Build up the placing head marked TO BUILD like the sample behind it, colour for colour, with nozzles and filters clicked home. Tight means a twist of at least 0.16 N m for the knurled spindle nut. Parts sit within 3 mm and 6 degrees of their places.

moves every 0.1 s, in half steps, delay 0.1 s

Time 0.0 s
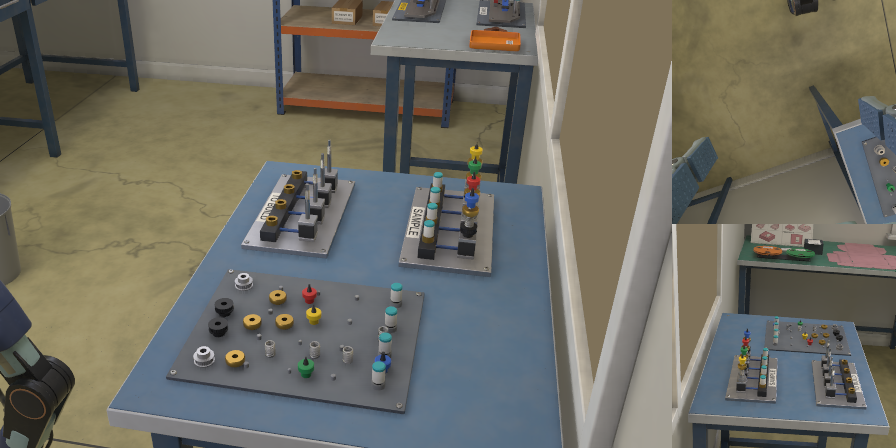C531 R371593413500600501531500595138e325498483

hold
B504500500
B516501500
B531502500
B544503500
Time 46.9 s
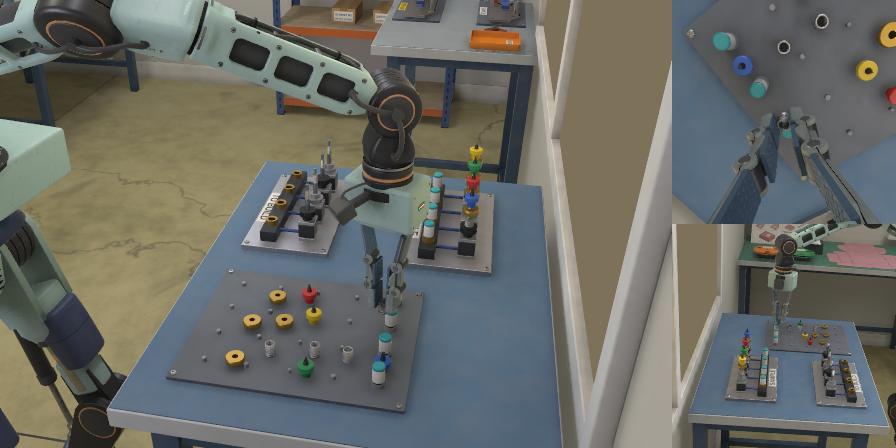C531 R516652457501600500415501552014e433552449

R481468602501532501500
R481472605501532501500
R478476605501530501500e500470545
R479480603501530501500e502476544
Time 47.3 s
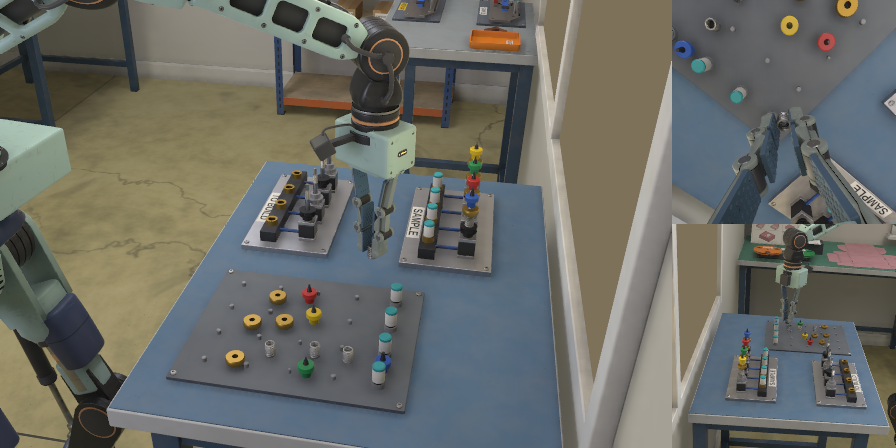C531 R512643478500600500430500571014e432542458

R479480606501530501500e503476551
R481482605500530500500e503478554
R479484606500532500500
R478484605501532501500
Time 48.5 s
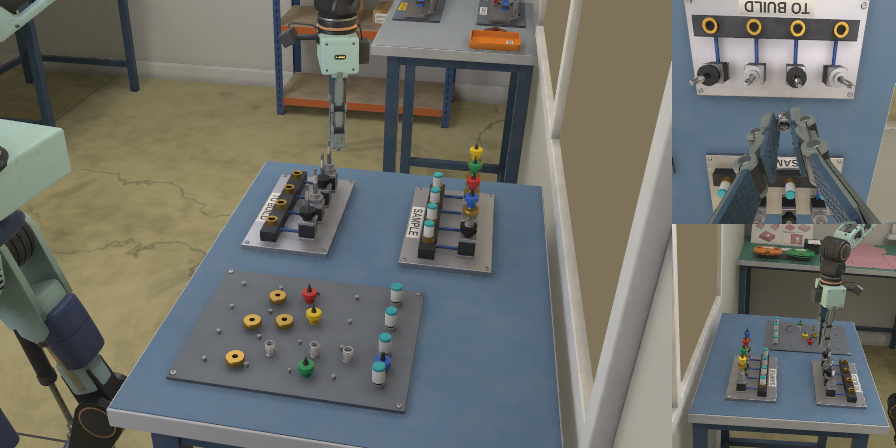C531 R499634548500600500492500600014e434534497

R486510574501530499500
R492516545501528499500
R497510520503518500500
hold
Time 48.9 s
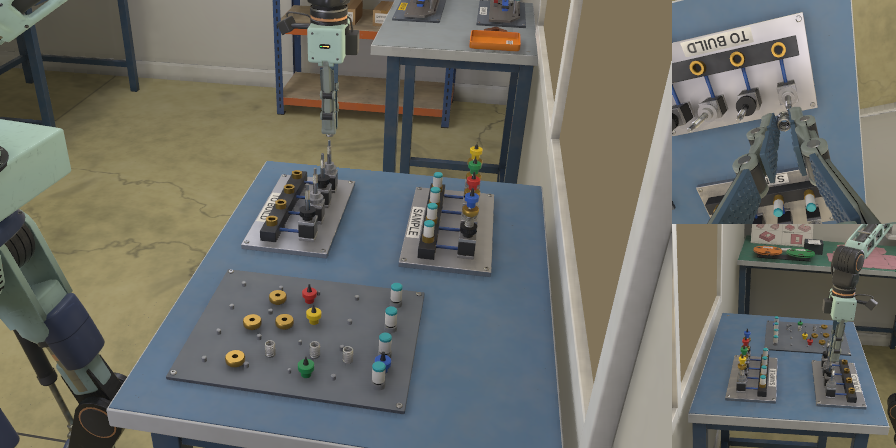C531 R495636564500600500516500599014e434538509

hold
hold
R499506501
R497512500
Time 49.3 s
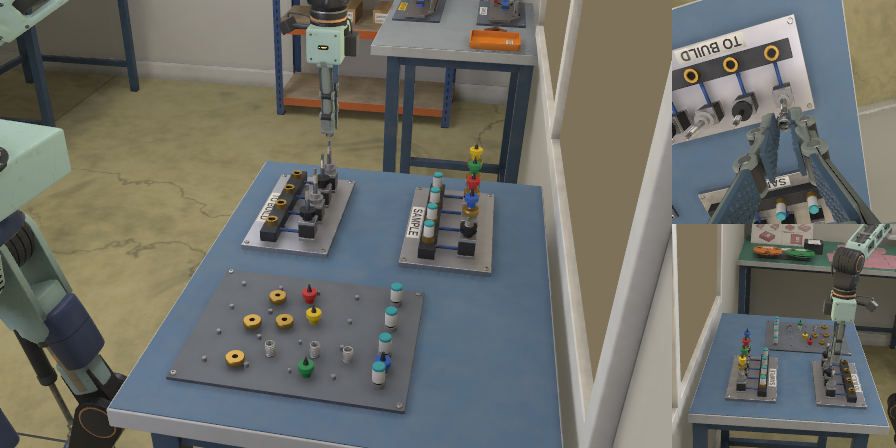C531 R495636565500600501518499598014e434538509

R499516499
R500516500
R500518500
R500524500
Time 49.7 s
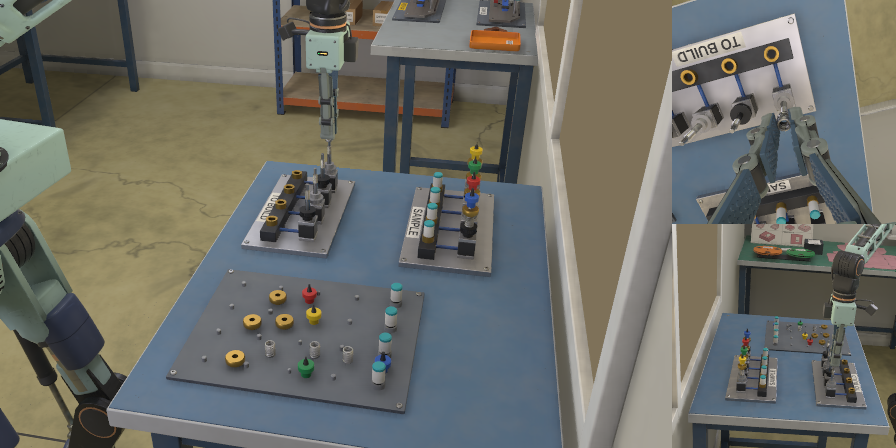C531 R495639565500600501518499598014e435539509

R500534500
R500540500
R500534500
R500526500
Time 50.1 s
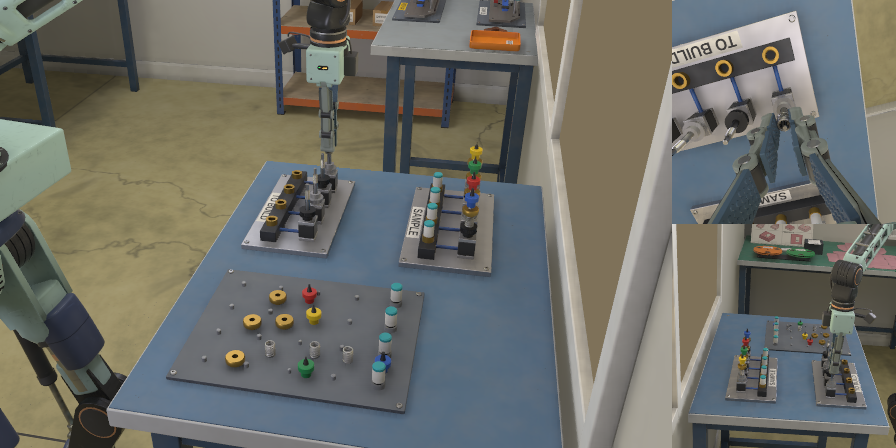C531 R495646565500600501518499598014e436542510

R500516500
R500512500
hold
hold
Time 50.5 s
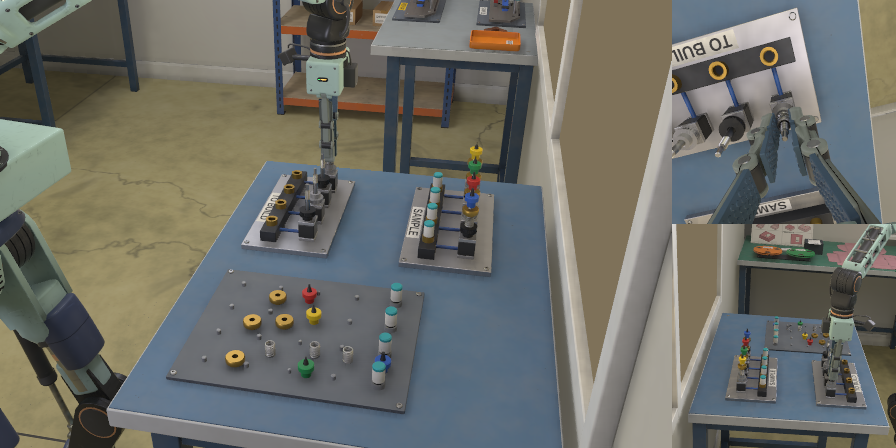C531 R495651565500600501518499598014e437543510

R500502500499500501512
hold
hold
hold
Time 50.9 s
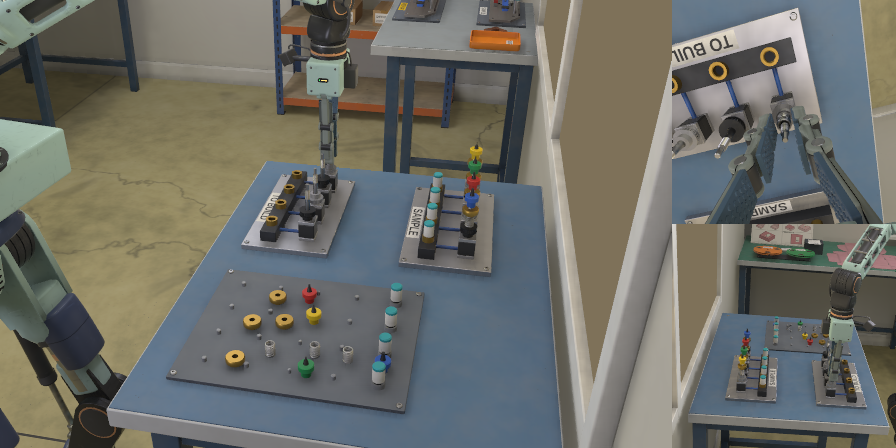C531 R495651565500600500518500598025e437544511

hold
hold
R500478500
R500454497
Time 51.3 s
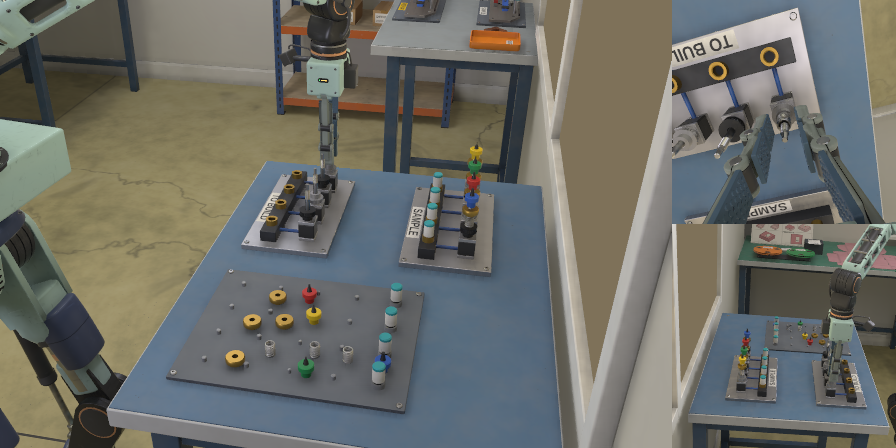C531 R495651565499600500518500598026e437544511

R500428492500494500500
R500418480500486500500
R498434448500482500500e483458452
R498460414500482500500e484460434
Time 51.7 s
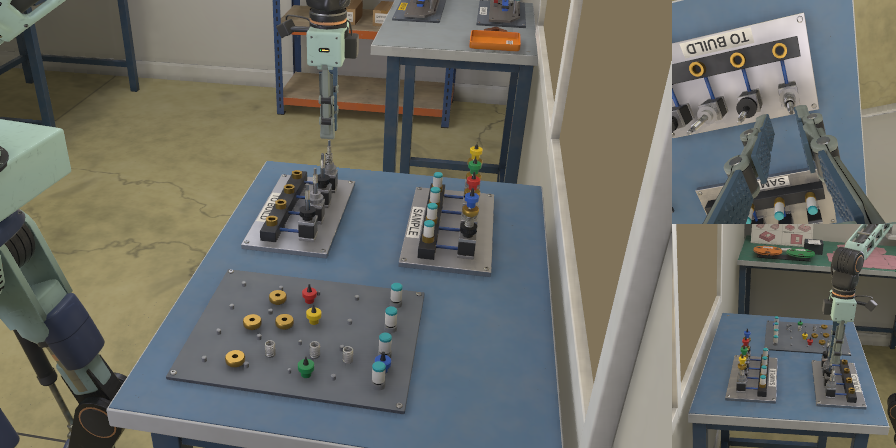C531 R495635562500600500511500599026e434537508

R501482394500484500500e483464429
R499496393499484501500e483470432
R498504394499482501500e484478434
R499508393499482501500
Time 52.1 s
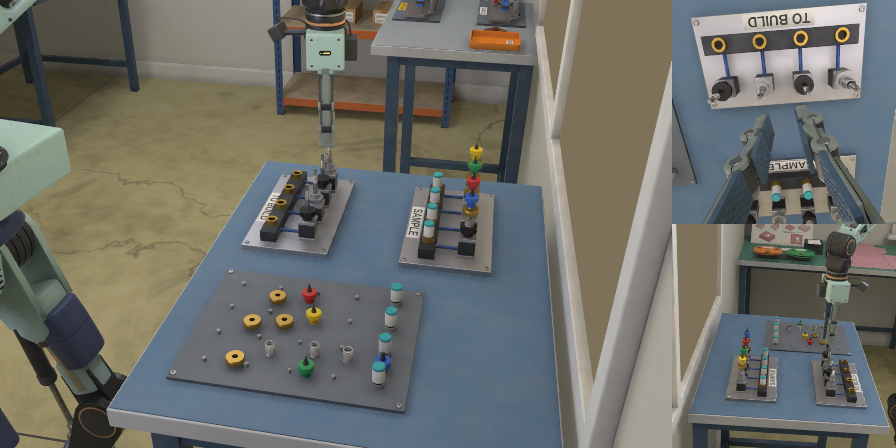C531 R495632539500600500498500600026e430528493

R498512394500484500500
R498516394500484500500
R498516394499484501500
R499518395499484501500
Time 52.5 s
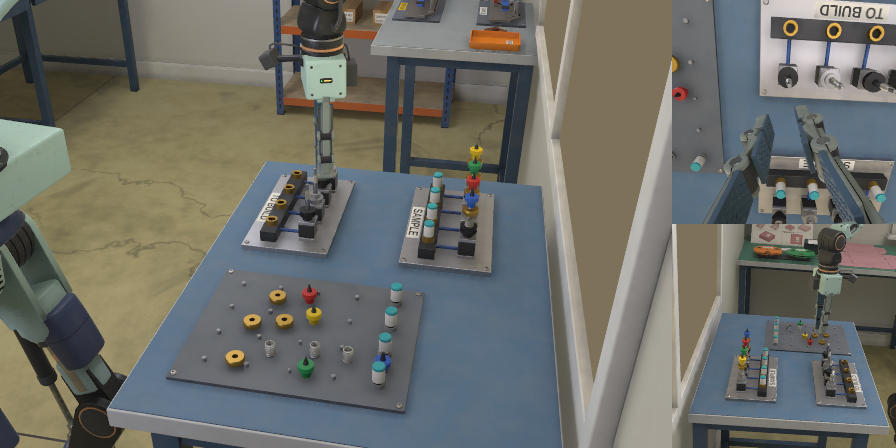C531 R494634515500600501485499599026e425525479

R498522394497482500500
R498524394499482499500e488508441
R499524395500484500500
R499526393499484501500
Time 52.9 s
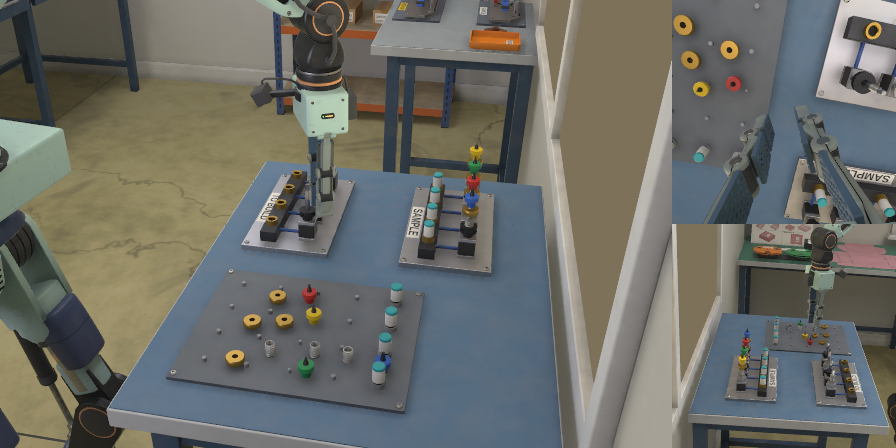C531 R493639492500600500472500596026e422525467

R498526397499484501500
R498528397499484499500
R498530397499484499500
R498534400500482500500
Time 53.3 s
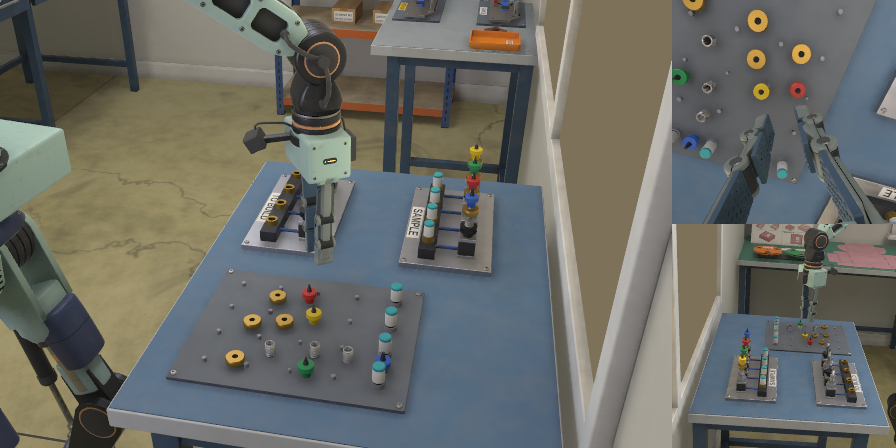C531 R493645469500600500460500592026e420529455

R501538402500482500500e495534445
R499538409497484500500e495536451
R498534434497484500500e498530465
R498530459499484499500
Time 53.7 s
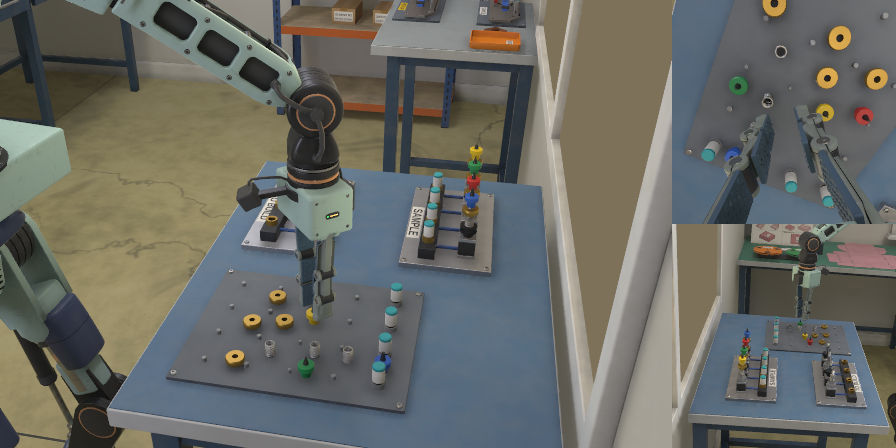C531 R492653449500600500449500586026e419536444

R500516483
R499506496500498500500
hold
hold
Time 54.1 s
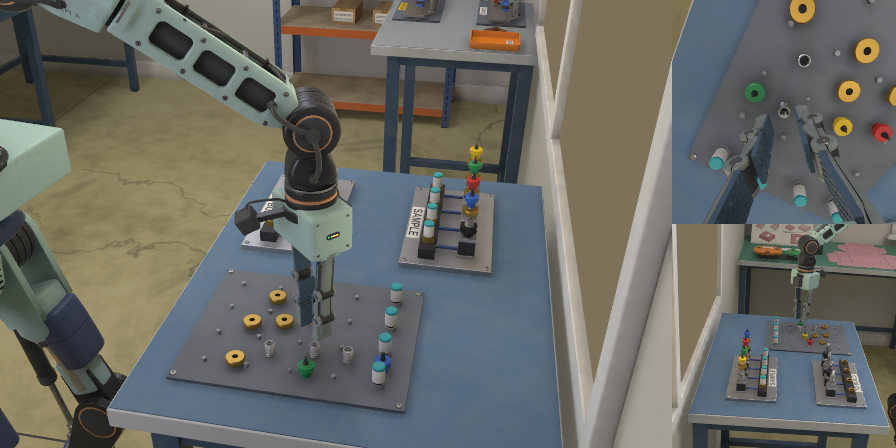C531 R492656445500600500444500583026e418539440

R501506501
R500514503
R499522501
R499526499
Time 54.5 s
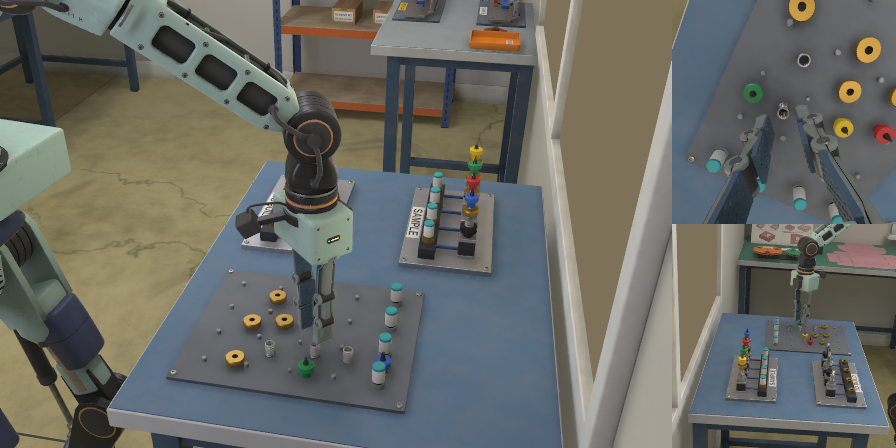C531 R492658446500600500444500583026e419540440

R500528500
R500526500
R500520500
R500514500
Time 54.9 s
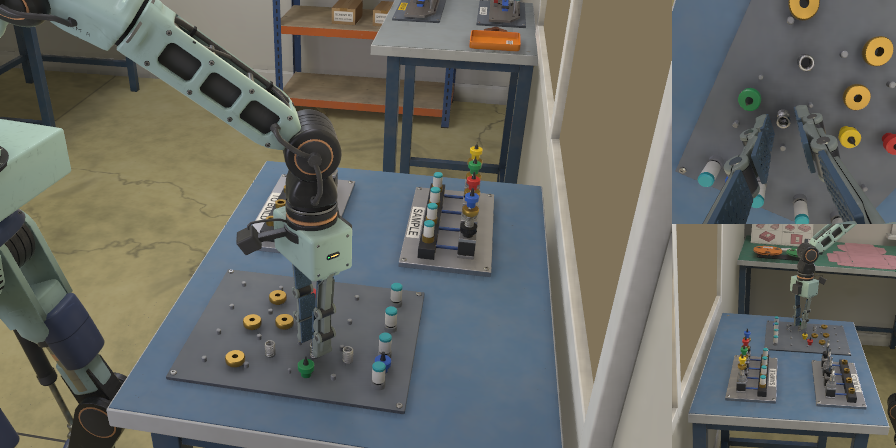C531 R492664446500600500444500583026e421543440

hold
R500502500
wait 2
R500500500500500500484
hold
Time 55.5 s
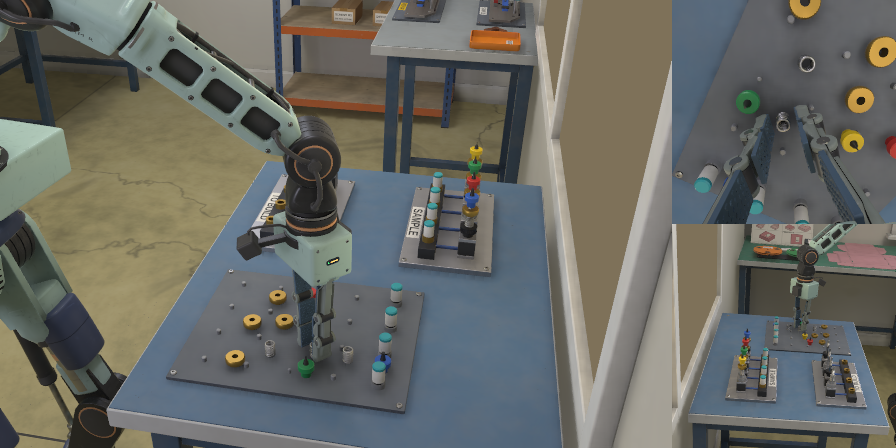C531 R492666446500600500444500583026e422544440

hold
hold
hold
hold
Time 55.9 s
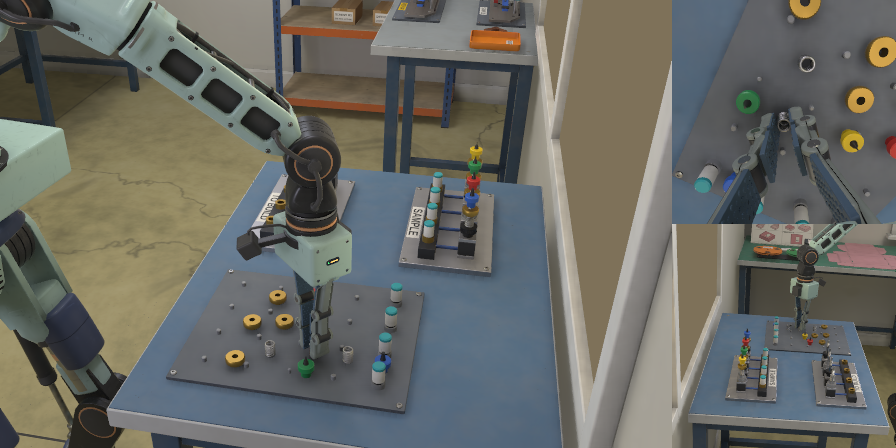C531 R492666446500600500444500583014e422544440

R500500500500500500495
hold
hold
hold
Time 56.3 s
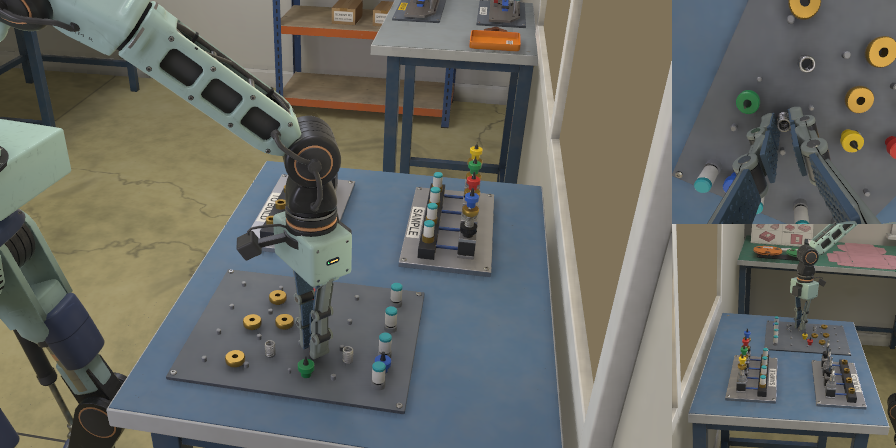C531 R492666446500600500444500583013e422544440

hold
R500480503500508500500
R500460514500514500500
R500450545500518500500
R500450574500520500500
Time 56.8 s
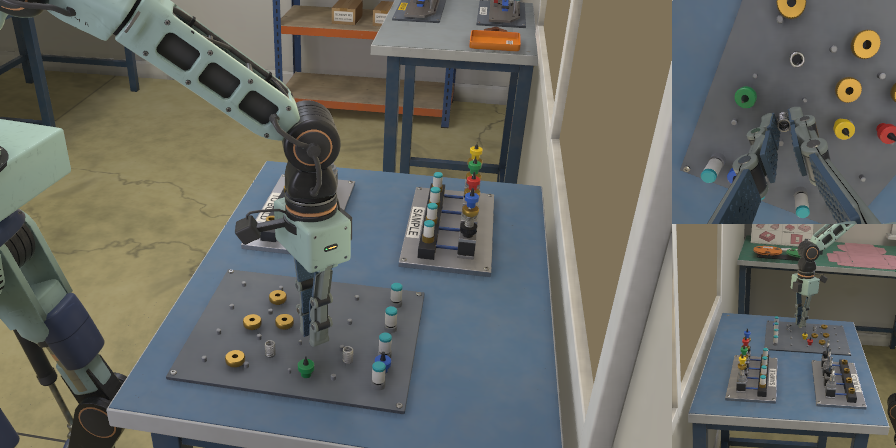C531 R492660448500600500450500587013e421541441

R499452592499518501500
R499458598501518501500
R499462600501518501500e505472547
R501464602501518501500e505476547
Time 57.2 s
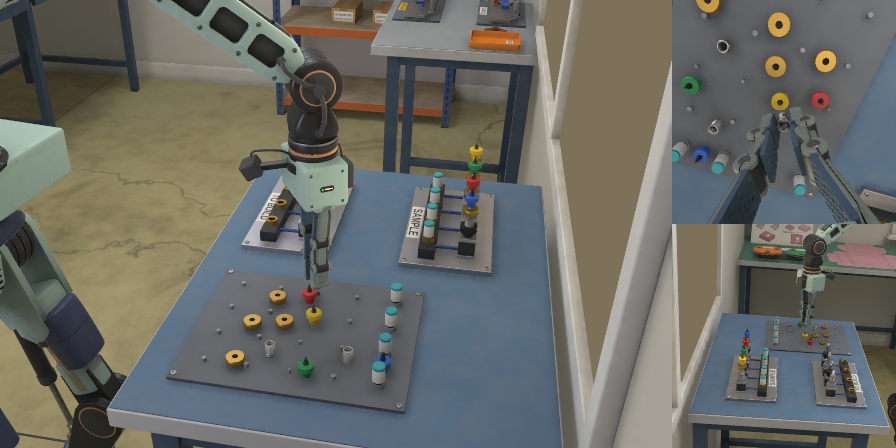C531 R492650468500600500463500593013e421531452

R499466603500518500500e506478551
R499468603500518500500
R499470603501518501500
R501472605503520500500
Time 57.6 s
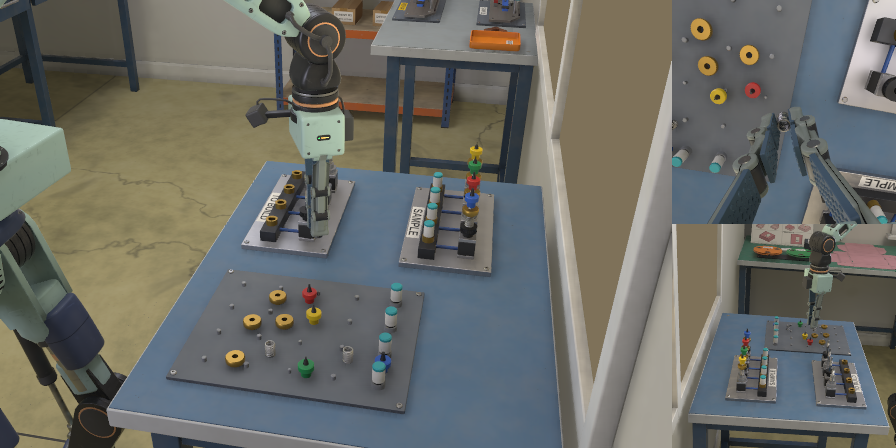C531 R492643491500600499476501597013e422526464

R501472605501520499500
R498474605500518500500
R498478605501518501500
R501480605501518501500
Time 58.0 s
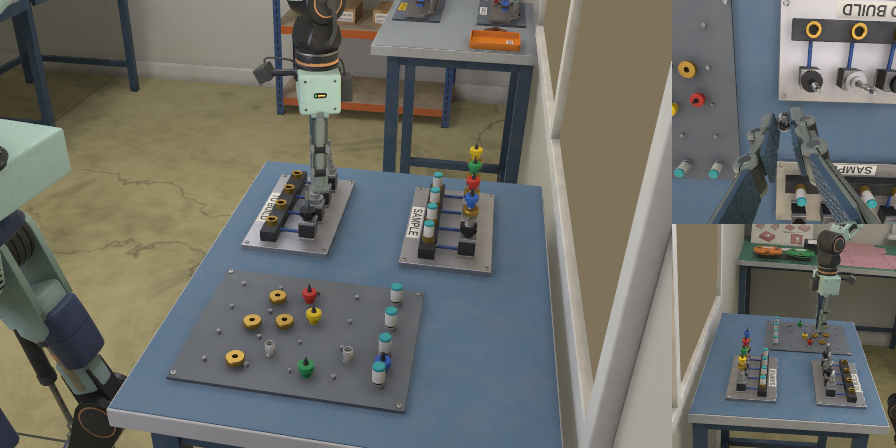C531 R492637514500600499491501600013e424524477

R501482605501518499500e514510551
R498486605501518499500
R498494602501518499500
R499502595500518500500
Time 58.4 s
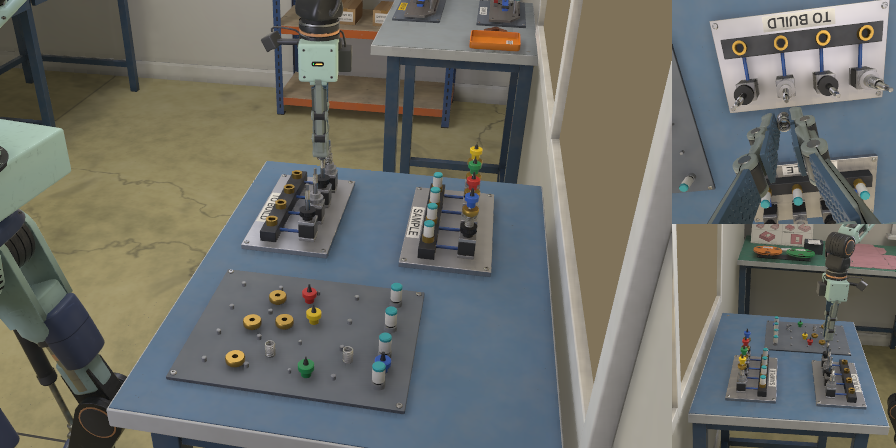C531 R492633537500600500505500600013e427526489

R500514571500518500500
R500522540501516499500
R500516517503510500500
hold
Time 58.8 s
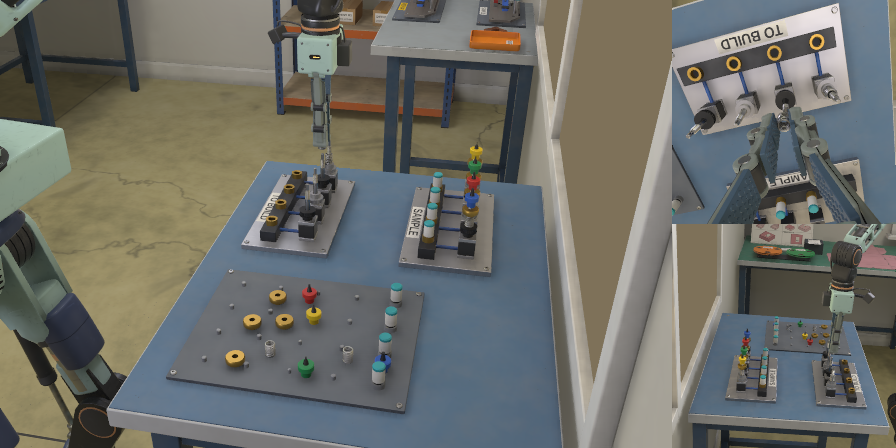C531 R492636550500600500518500598013e430530499

hold
hold
R500506500
R500512500
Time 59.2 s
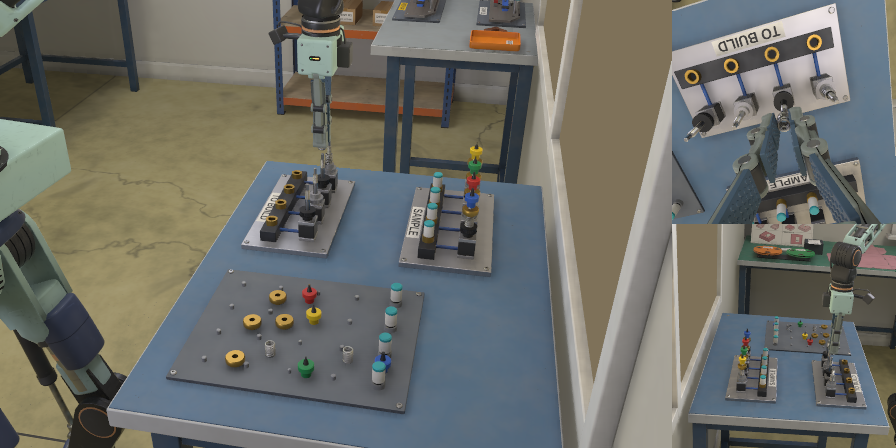C531 R492637550500600500519500598013e431531500

R500514500
R500514500
R500518500
R500524500
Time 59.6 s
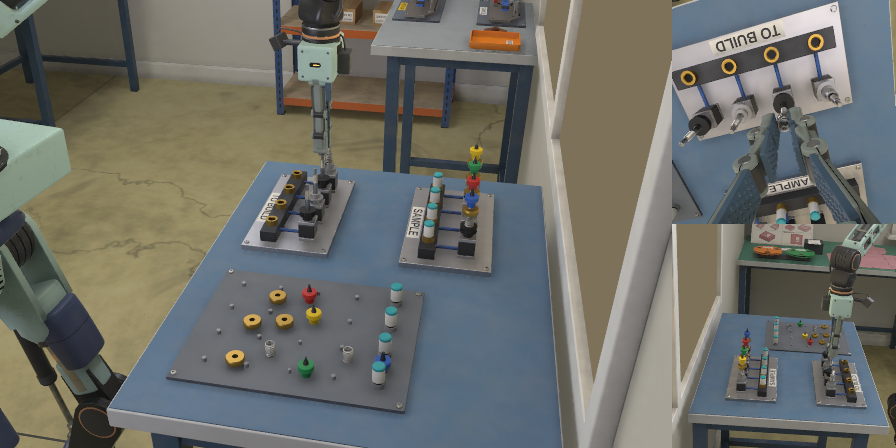C531 R492640550500600500518500598013e431532500

R500534500
R500540500
R500536500
R500526500
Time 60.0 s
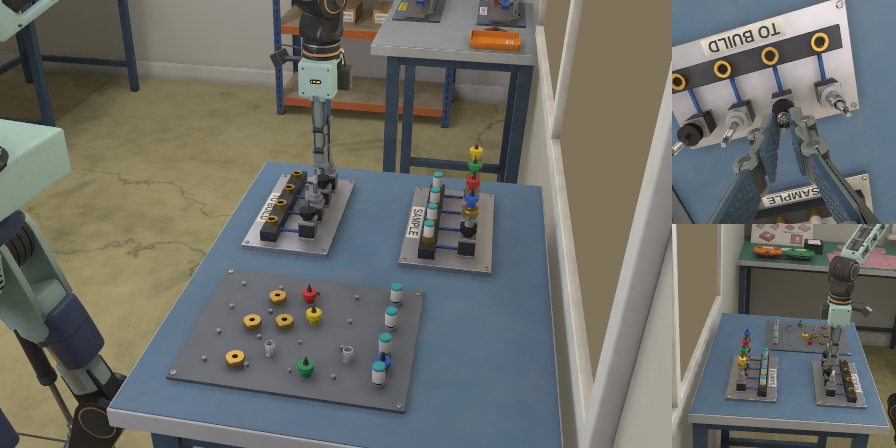C531 R492647550499600500518500598013e434535501

R500516500
R500512500
hold
hold
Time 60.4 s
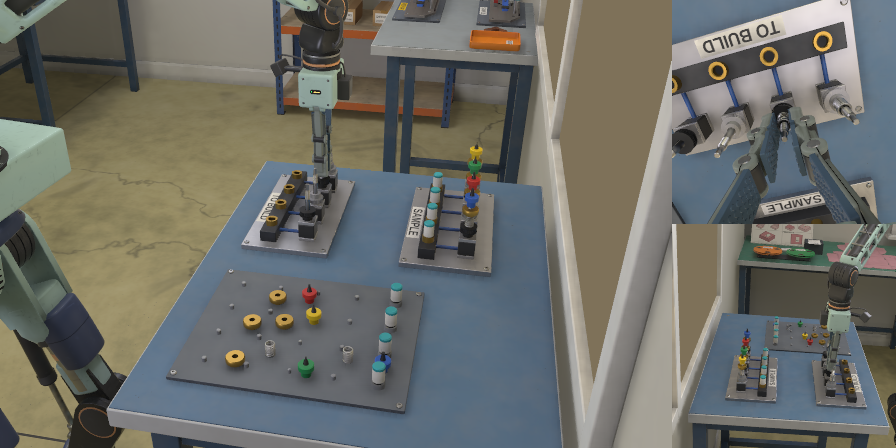C531 R492651550500600500518500598014e435537501

R500502500500500500512
hold
hold
hold
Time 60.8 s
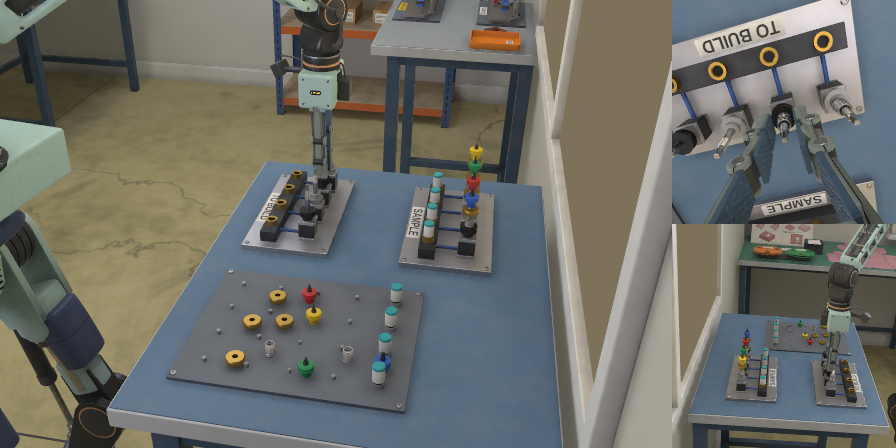C531 R492651550500600500519500598026e435537501

hold
hold
R500478500
R500456500
R499432493e480470483
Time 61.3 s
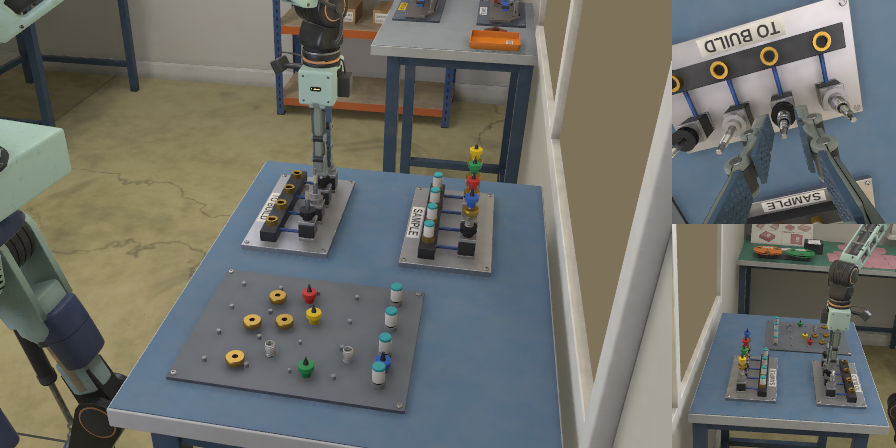C531 R492648550500600500518500598026e434536501

R497422477e474462475
R493440442e470458459
R488472412e471462446
R487494400e473468442
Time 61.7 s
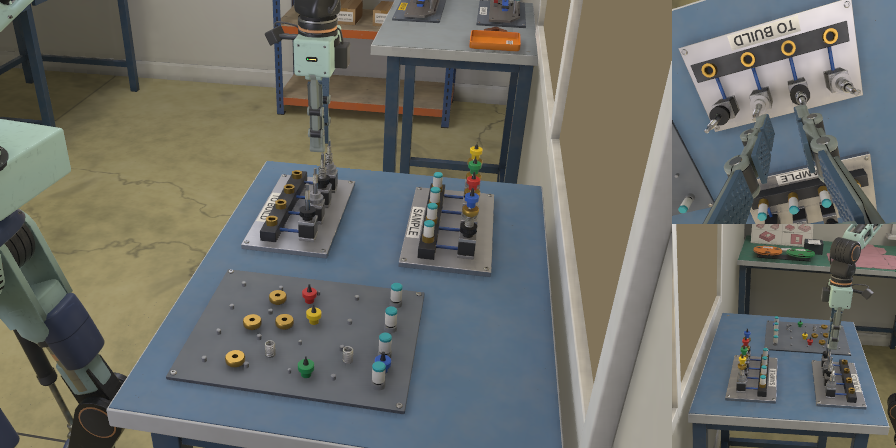C531 R491634542500600500519500598026e429528496

R485502398e473474445
R484508397e474478446
R485512395e476482451
R488514395e477486452
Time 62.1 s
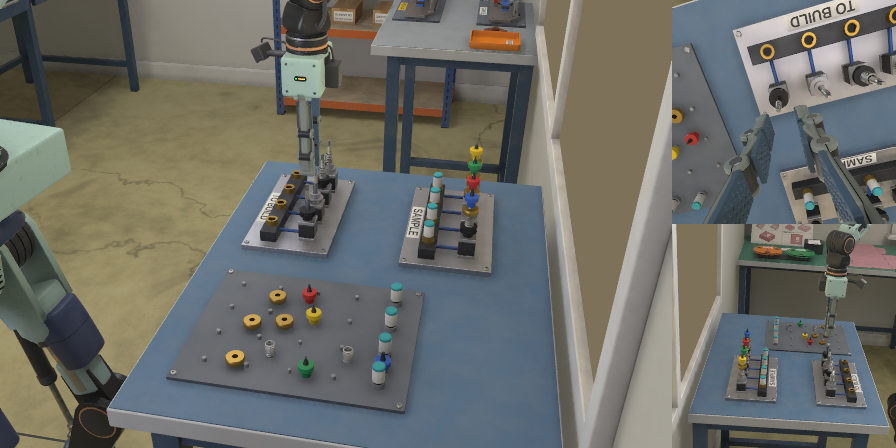C531 R487635519500600501518499598026e422521483

R485518395e479490453
R485518398e480494455
R485520398497500500500e483496455
R488522398
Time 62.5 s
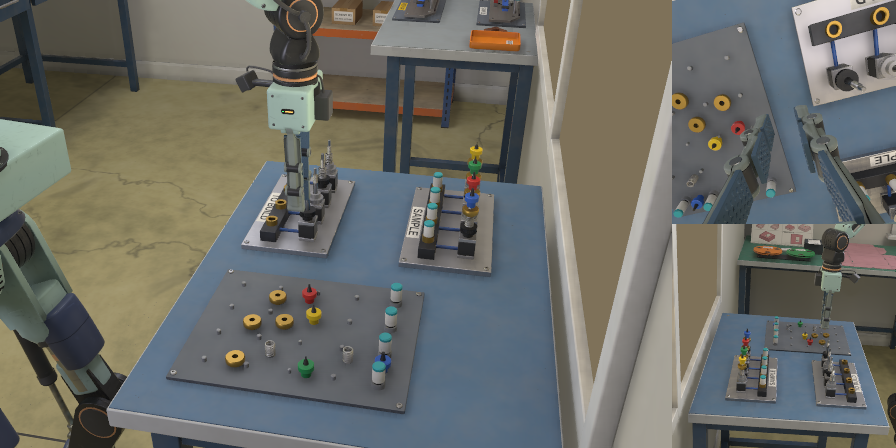C531 R484639496500600500519500598026e417519473

R488524398
R484526400
R484526400
R485528398
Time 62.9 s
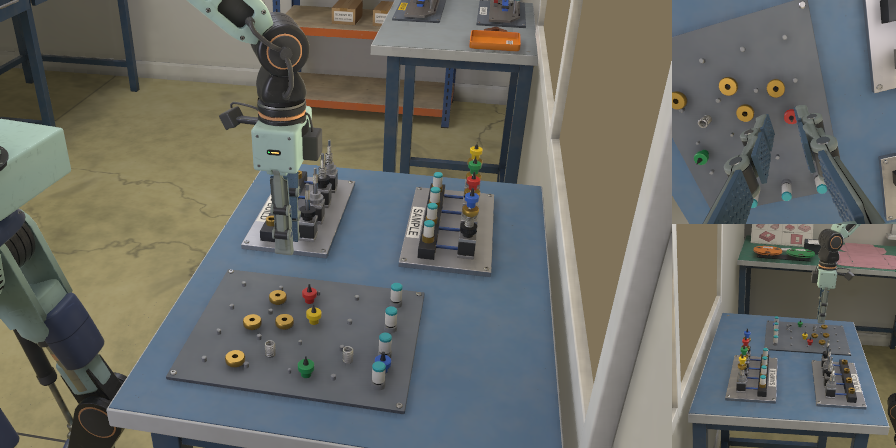C531 R481644474500600500518500598026e414519463

R487530402
R487534405
R490536414e495526453
R493534436
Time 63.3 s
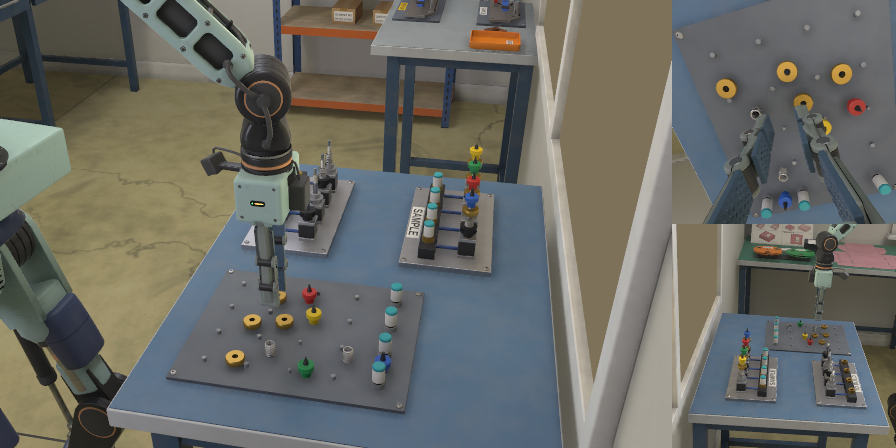C531 R477651453500600500518500598026e412523453

R494528463
R498516484
hold
R500500500
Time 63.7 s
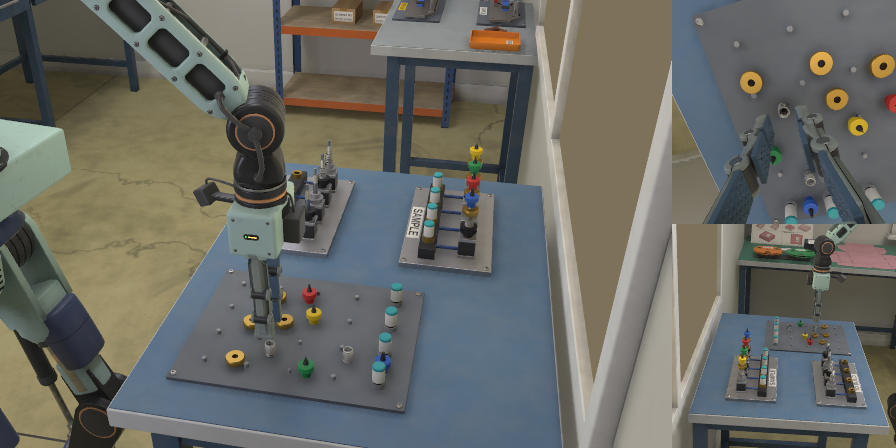C531 R477656446500600500518500598026e412527447

hold
hold
R500500500
R500504500
R501510501
